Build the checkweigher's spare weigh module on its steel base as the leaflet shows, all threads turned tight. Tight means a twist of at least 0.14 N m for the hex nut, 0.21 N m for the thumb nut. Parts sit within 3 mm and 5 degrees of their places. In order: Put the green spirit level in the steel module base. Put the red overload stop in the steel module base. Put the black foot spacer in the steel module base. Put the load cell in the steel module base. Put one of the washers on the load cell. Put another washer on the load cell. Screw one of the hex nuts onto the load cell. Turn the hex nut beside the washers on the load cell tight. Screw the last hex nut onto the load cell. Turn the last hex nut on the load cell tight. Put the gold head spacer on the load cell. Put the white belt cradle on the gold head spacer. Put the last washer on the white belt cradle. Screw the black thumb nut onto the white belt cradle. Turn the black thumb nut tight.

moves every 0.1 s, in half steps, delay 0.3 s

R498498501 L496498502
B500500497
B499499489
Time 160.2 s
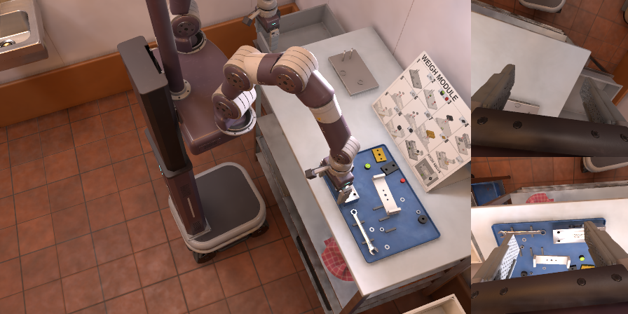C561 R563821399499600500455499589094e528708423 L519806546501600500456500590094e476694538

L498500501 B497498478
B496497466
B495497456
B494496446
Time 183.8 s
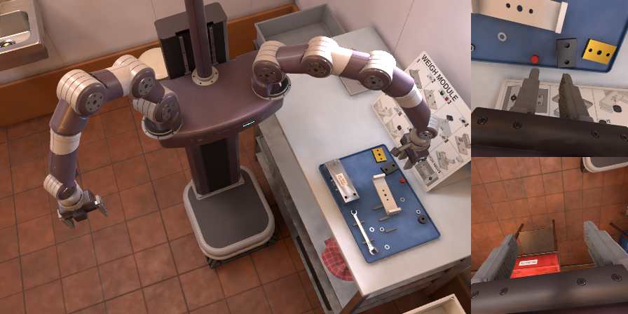C561 R376820377500600501593499537094e402708410 L639855435500600501471499596031e591754452

L498516501499500498500
hold
L498498501
hold
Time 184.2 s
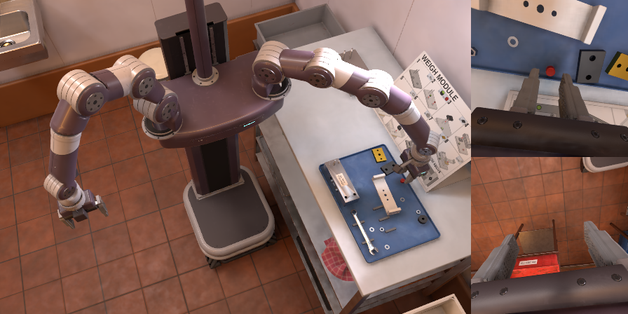C561 R377820377500600501593499537094e402708410 L641866431500600500468500595031e592764451

hold
hold
L500498504
hold
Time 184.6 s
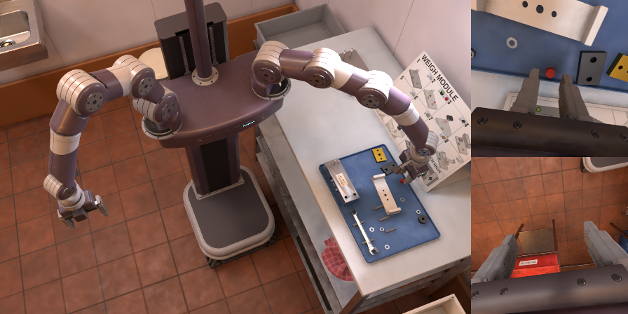C561 R376820377500600501593499537094e402708410 L641866431500600500468500595031e592764451

hold
hold
L496510502
L496522502
L496530502
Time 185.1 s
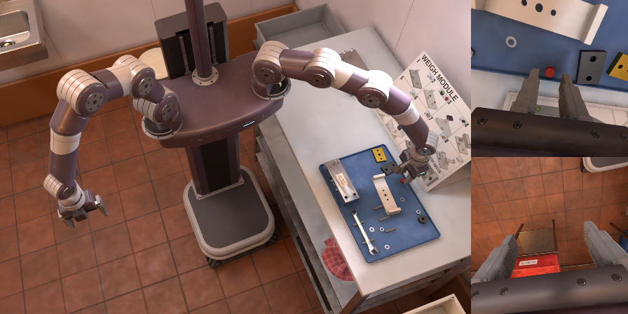C561 R376820377500600501593499537094e402708410 L641866431500600500468500595031e592764451

L496530502
L496524502
L498514501
L498506501
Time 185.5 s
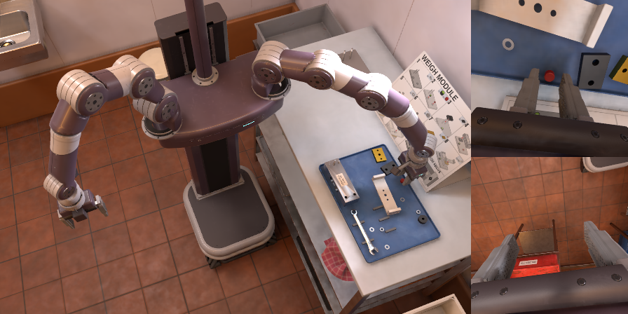C561 R376820377500600501593499537094e402708410 L640871431500600500468500595031e592769451

hold
hold
L499498503500500500496
hold
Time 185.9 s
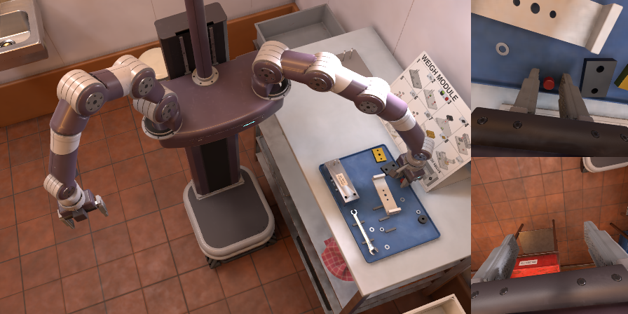C561 R376820377500600501593499537094e402708410 L640874431500600500468500595031e592771451

L498498501500500500496
hold
L498498501500500500496
hold
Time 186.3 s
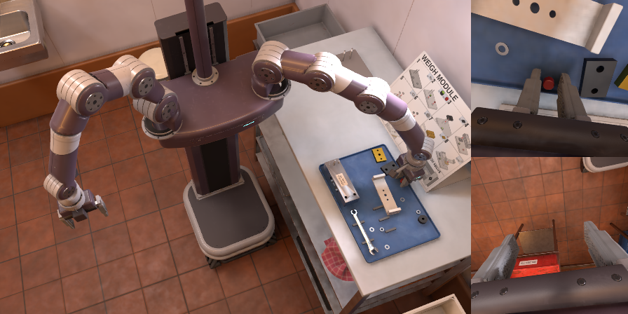C561 R376820377500600501593499537094e402708410 L640874431500600500468500595023e592771451

L499498503500500500496
hold
L500498500500500500496
L500498500
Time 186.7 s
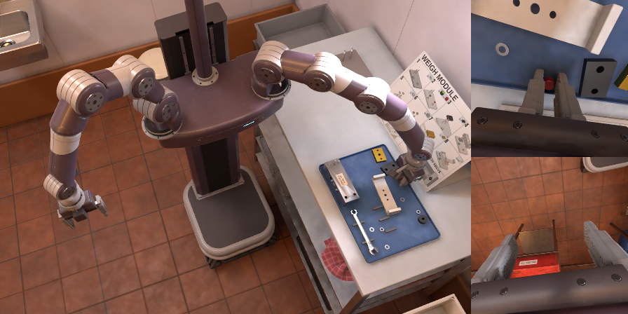C561 R376820377500600501593499537094e402708410 L640874431500600500468500595015e592771451

L498498501500500500496
L499498503500500500505
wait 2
L498498501
hold
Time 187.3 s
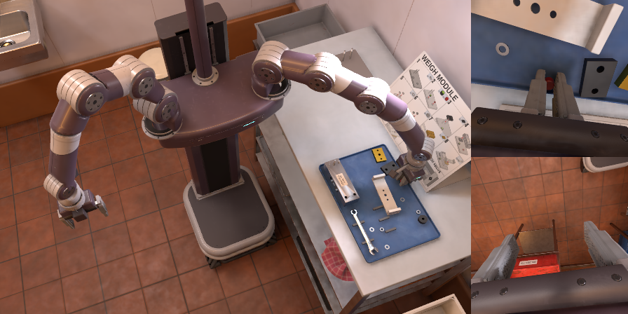C561 R376820377500600501593499537094e402708410 L640874431500600500468500595015e592772451

hold
L496498502
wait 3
L498478501
L498458505
L493448535
